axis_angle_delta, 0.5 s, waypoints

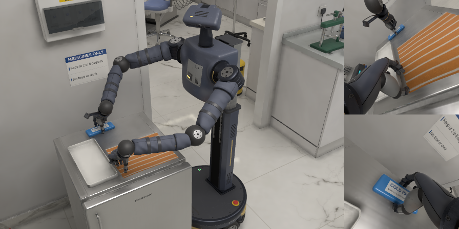R 576 -270 19, 0 -3 -100, -2 -100 3, 60, tips 15 10 124, 24 85 126, 6 84 126, -10 40 66, -21 39 59. L 629 118 43, 0 -2 -100, -1 100 -2, 44, tips 15 -17 125, 24 -76 125, 6 -76 126, -10 -40 66, -21 -39 60. Base. Camera 1098 1313 1174, -45 -70 -55, -83 55 -3

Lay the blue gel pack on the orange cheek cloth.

right position: 0.0 0.0 0.1; gripper: 4.2; thumb: 0.1 1.9 -0.2; index: -0.1 -1.0 -0.1; middle: 0.0 -1.1 -0.2; ring: 0.0 0.0 -0.5; little: 0.1 0.1 -0.4
left position: -0.1 -0.2 -1.2; rotation: 1.00 0.10 -0.01 0.4; gripper: 4.3; thumb: 0.0 0.0 -0.1; index: 0.0 0.0 0.0; middle: 0.1 0.0 -0.1; ring: 0.0 0.0 0.0; little: 0.0 0.0 0.0
base: 0.0 0.0 0.0
